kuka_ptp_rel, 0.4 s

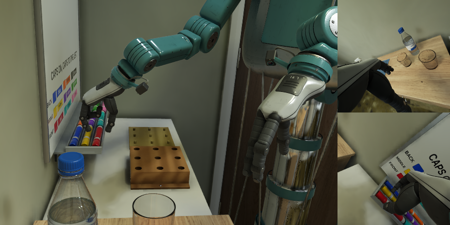R joints 29 9 -26 63 -16 -68 53, 538 -263 168, -7 -15 -99, 87 -49 1, 22, tips 16 21 125, 15 72 125, 7 44 68. L joints 14 20 -27 107 0 -81 42, 459 202 255, 0 0 -100, -98 -20 0, 96, tips 15 12 123, 21 -106 124, 4 -106 125. Torso joints 522. Base. Camera 871 463 466, -59 -75 -30, -80 60 6

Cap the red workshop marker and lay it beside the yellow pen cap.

R: PTP_REL {A1 -16.49, A2 10.89, A3 1.83, A4 25.37, A5 4.92, A6 -4.56, A7 2.04}
R: GRIP(22.0)
R: SET_thumb({thumb_x -1.0, thumb_y 0.6, thumb_z 0.1})
R: SET_middle({middle_x 0.0, middle_y -0.2, middle_z 3.0})
L: PTP_REL {A1 0.05, A2 0.00, A3 0.03, A4 -0.16, A5 0.07, A6 0.11, A7 -0.03}
